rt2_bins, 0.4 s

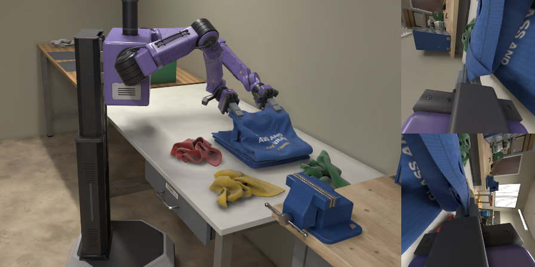R 484 -133 949, 37 -86 -36, 14 -33 93, 11. L 658 -55 948, 38 -86 -36, -14 33 -93, 10. Base. Camera 168 -1815 1546, 9 92 -37, 100 -8 5

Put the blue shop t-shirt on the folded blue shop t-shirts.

0 119 149 105 134 130 129 239 119 148 105 134 131 129 239 128 128 128
